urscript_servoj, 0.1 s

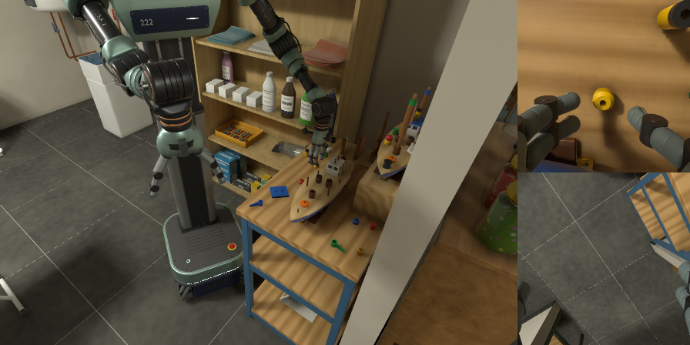R joints 46 -18 63 -13 -110 -82, 614 -88 353, 0 0 -100, 0 100 0, 126, tips 0 -75 146, 12 74 147, -12 74 147. L joints -19 37 78 42 -57 -69, 293 488 45, 7 -1 -100, -50 87 -4, 42, tips 0 30 146, 12 -29 147, -12 -29 147. Torso joints 931. Base. Camera 1148 -138 785, -73 30 -62, 38 92 0
servoj([0.7989, -0.3078, 1.1030, -0.2272, -1.9175, -1.4251]) # right
rq_move(0) # right
set_thumb([0.000, -0.075, 0.146]) # right
set_index([0.012, 0.074, 0.147]) # right
set_middle([-0.012, 0.074, 0.147]) # right
servoj([-0.3388, 0.6508, 1.3677, 0.7276, -1.0035, -1.1996]) # left
rq_move(171) # left
set_thumb([0.000, 0.030, 0.146]) # left
set_index([0.012, -0.029, 0.147]) # left
set_middle([-0.012, -0.029, 0.147]) # left
set_torso([0.931])
set_base([0.000, 0.000, 0.0000])

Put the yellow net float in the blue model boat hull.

servoj([0.7995, -0.3074, 1.1016, -0.2265, -1.9169, -1.4249]) # right
servoj([-0.3269, 0.6357, 1.3406, 0.7204, -0.9930, -1.2164]) # left
rq_move(191) # left
set_thumb([0.000, 0.025, 0.146]) # left
set_index([0.012, -0.024, 0.147]) # left
set_middle([-0.012, -0.024, 0.147]) # left
set_base([0.000, 0.000, -0.0003])
